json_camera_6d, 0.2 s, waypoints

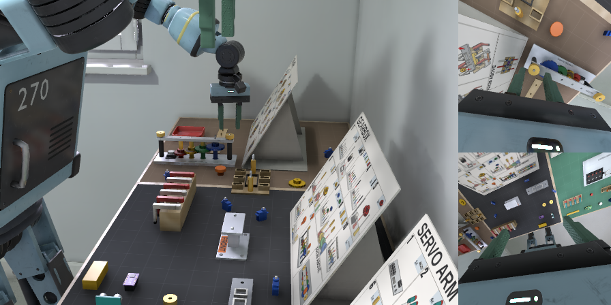R -16 -185 845, 0 94 35, -24 34 -91, 110. L 1 -82 1593, -1 94 35, -99 3 -11, 37. Base. Camera 600, 0 -94 -35
{"right": {"position": [-0.016, -0.185, 0.845], "rotation": [0.971, 0.086, -0.223, -0.239, 0.338, -0.910], "gripper": 0.110}, "left": {"position": [0.001, -0.082, 1.593], "rotation": [0.118, 0.351, -0.929, -0.993, 0.030, -0.114], "gripper": 0.037}, "base": [0.000, 0.000, 0.000]}

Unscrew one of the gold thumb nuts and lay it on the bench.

{"right": {"position": [-0.017, -0.185, 0.845], "rotation": [0.971, 0.086, -0.223, -0.239, 0.338, -0.910], "gripper": 0.110}, "left": {"position": [0.001, -0.081, 1.594], "rotation": [0.109, 0.352, -0.930, -0.994, 0.028, -0.105], "gripper": 0.037}, "base": [0.000, 0.000, 0.000]}
